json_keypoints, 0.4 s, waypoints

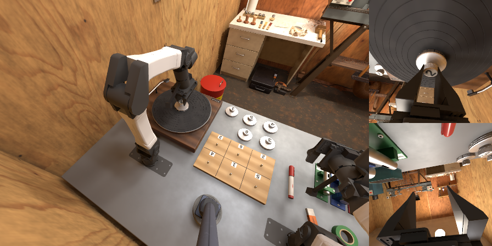R 360 -292 927, 89 6 -45, -7 100 -1, 75. L 342 301 928, 24 -3 -97, 7 100 -1, 29. Camera -96 36 1456, 52 29 -81, 49 -87 0
{"right": {"points": [252.5, -299.8, 980.8, 363.0, -339.8, 927.4, 356.0, -245.0, 926.6]}, "left": {"points": [312.4, 304.7, 1044.4, 343.6, 325.5, 927.9, 339.9, 276.7, 928.5]}}

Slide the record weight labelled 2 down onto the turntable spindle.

{"right": {"points": [252.5, -299.8, 980.8, 363.0, -339.7, 927.4, 356.0, -245.0, 926.6]}, "left": {"points": [312.8, 304.7, 1043.3, 345.4, 338.0, 926.7, 339.9, 264.2, 927.6]}}
